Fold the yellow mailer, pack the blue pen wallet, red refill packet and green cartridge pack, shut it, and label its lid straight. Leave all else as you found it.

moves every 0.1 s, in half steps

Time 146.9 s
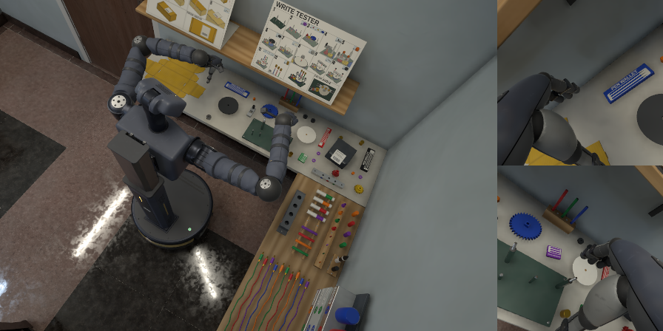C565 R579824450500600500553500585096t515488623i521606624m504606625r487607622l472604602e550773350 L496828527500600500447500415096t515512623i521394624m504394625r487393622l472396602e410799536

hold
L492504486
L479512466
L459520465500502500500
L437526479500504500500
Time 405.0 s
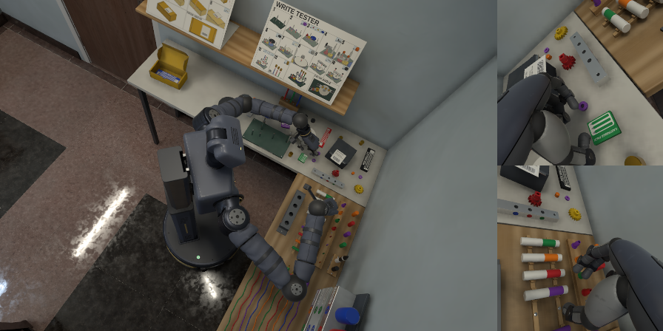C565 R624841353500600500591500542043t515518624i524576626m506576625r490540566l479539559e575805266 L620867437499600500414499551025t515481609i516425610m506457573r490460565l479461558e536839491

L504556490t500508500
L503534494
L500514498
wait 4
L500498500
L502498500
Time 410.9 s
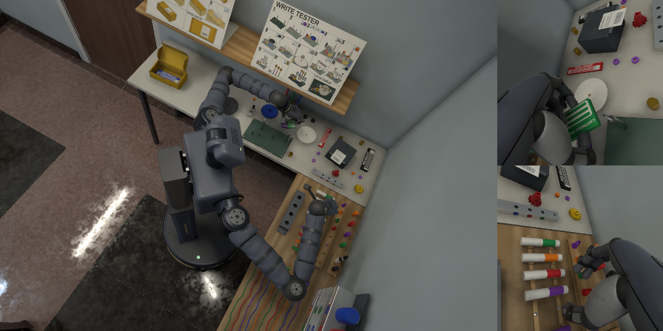C565 R623841353500600500591500542043t515518624i524576626m506576625r490540566l479539559e575805266 L594841465500600500400500492022t516478607i517428607m506455563r490458556l478458551e511814514

L495500505
L500500500
hold
hold
B500500505
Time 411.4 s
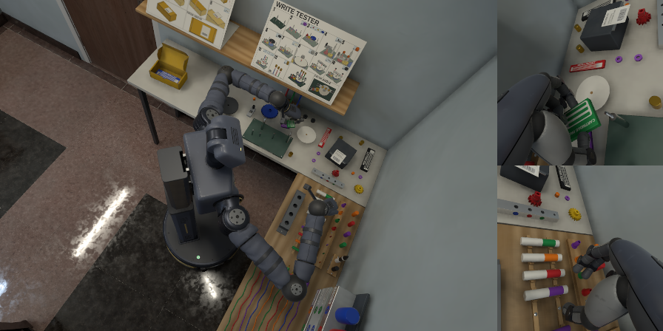C565 R624841353500600500591500542043t515518624i524576626m506576625r490540566l479539559e575805266 L594841465500600500400500491022t516478607i517428607m506455563r490458556l478458551e510814514

B501500513
B502500524
B502500532
R499500504 B503500539
L498500502 B503500547
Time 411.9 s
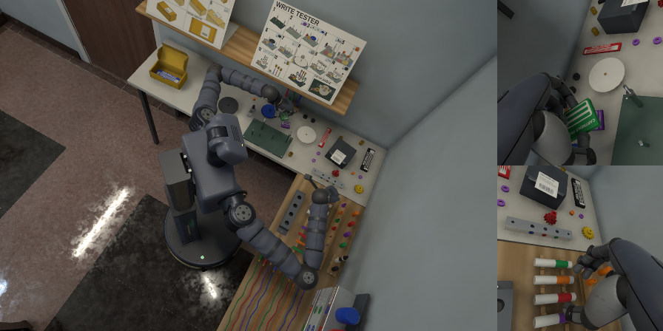C565 R626841367500600500586500551043t515518624i524576626m506576625r490540566l479539559e587805276 L586841476500600500402500481022t516478607i517428607m506455563r490458556l478458551e498814516

R500500502 B503500554
B503500561
B504500567
L498500502 B504500571
R500500502 B504500575
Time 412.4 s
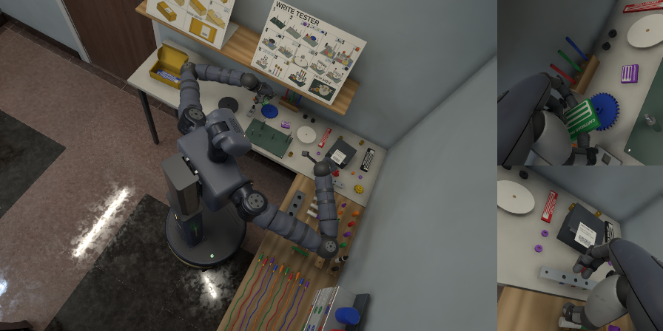C565 R626841406500600500569500572043t515518624i524576626m506576625r490540566l479539559e611805304 L558841500500600500410500455022t516478607i517428607m506455563r490458556l478458551e466814515

B504501578
B504501579
B504501579
B504501578
B504501577
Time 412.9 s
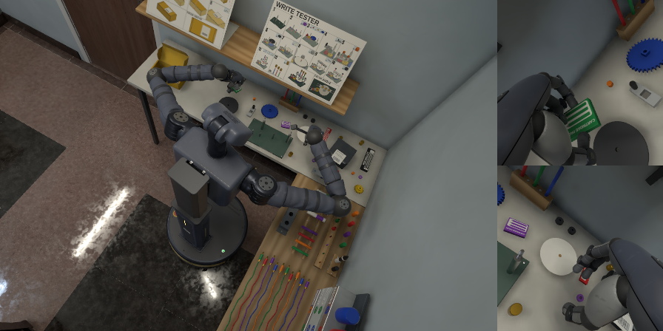C565 R613841448500600500544500590043t515518624i524576626m506576625r490540566l479539559e630805346 L520841516500600500428500431022t516478607i517428607m506455563r490458556l478458551e427814503

B504501574
B504501570
B503501564
B502501558
B502501553
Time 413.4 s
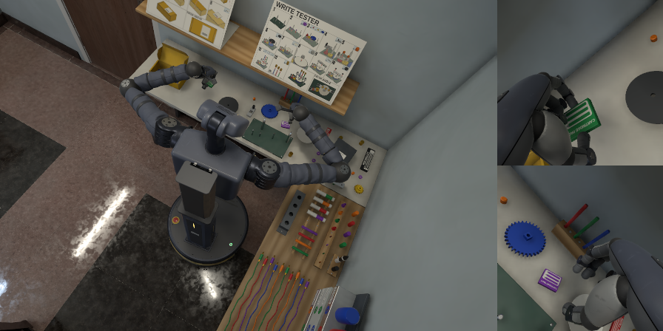C565 R594841477500600500520500598043t515518624i524576626m506576625r490540566l479539559e635805384 L487841520500600500447500415022t516478607i517428607m506455563r490458556l478458551e399814484

B502501546
L502500500 B502501537
R502500498 B501501528
B500501519
L502498498 B500501510
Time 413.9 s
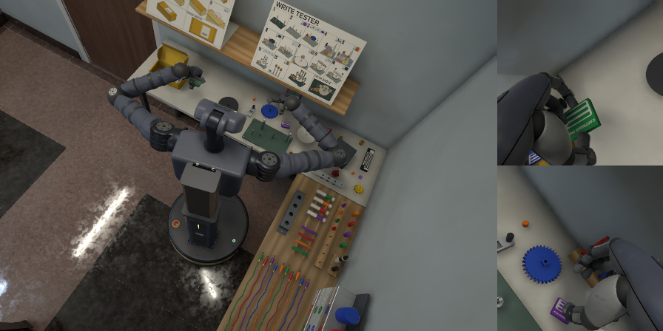C565 R583841489500600500509500600043t515518624i524576626m506576625r490540566l479539559e634805403 L472841520500600500457500410022t516478607i517428607m506455563r490458556l478458551e388814472

R503498496 L502498498
R502500498
hold
hold
B500500500
Rt500499500i500502500m500499499
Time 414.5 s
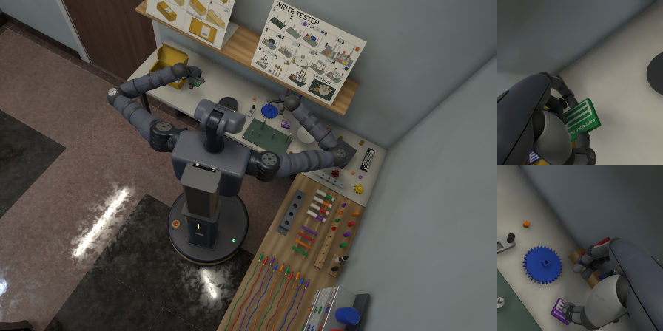C565 R583841488500600500509500600043t515518624i524576626m506576625r490540566l479539559e634805403 L472841520500600500458500409022t516478607i517428607m506455563r490458556l478458551e387814472

Rt500492502i498510502m499487493
Rt499481501i495520501m499474478
Rt500476500i494521499m500471459
Rt500479497i494518496m500482462
Ri498510497m500495476
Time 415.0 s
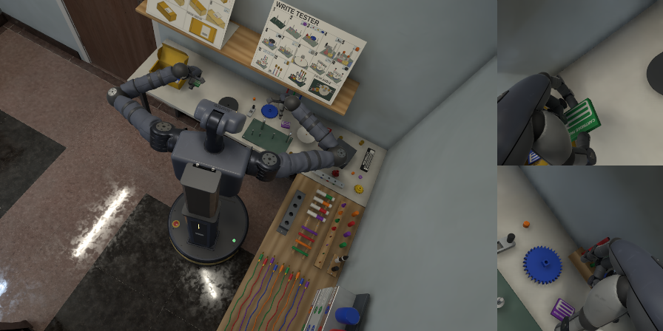C565 R583841488500600500509500600066t515492624i517603625m506543581r490540566l479539559e634805403 L472841520500600500458500409022t516478607i517428607m506455563r490458556l478458551e387814472

Ri497505498m501500490
Rm501501495
Rt500499500
Rm500500499
hold
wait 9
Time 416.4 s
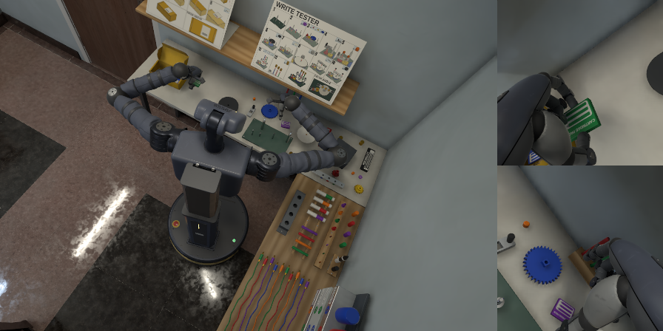C565 R583841488500600500509500600072t515488623i515605623m506544574r490540566l479539559e634805403 L472841520500600500458500409022t516478607i517428607m506455563r490458556l478458551e387814472

R512514502505492493500t500512501i500486502
R526530504512484488500t500516500i500482497
R535538506517480485500t500514498i500485495
R542542505517478483500t500510493i501487484
R546542504517476483500t500512485i501489486
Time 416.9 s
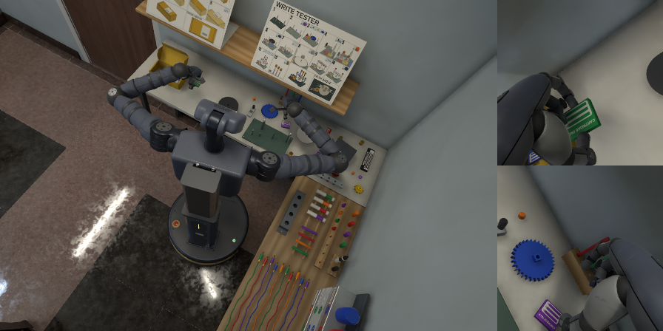C565 R590848490509599510496490599045t515504622i515586620m506544574r490540566l479539559e635807395 L472841520500600500458500409022t516478607i517428607m506455563r490458556l478458551e387814472

R550540502515474484500t501510485i502491490
R559538498511472486500t501509490i501497497
R570536494509470485500t500504496i500498500
R581530489504468489500t500504499
R587524486500468490500i500498499
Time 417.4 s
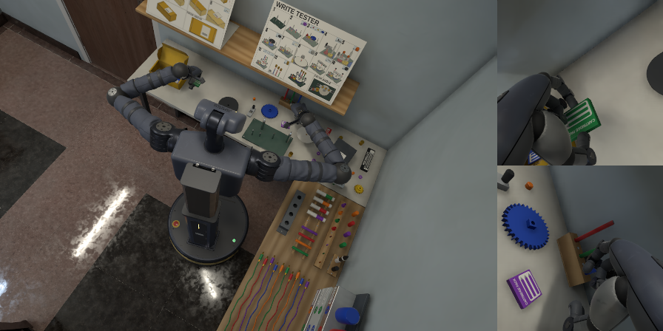C565 R606858490518595524468483593026t516518607i516575608m506544574r490540566l479539559e636806382 L472841520500600500458500409022t516478607i517428607m506455563r490458556l478458551e387814472

R587520486498468489500i500499500 Lt501494499i501507497
R587520486498468489500
R588522484498466489500
R588522482498466489500
R588520484498466489500
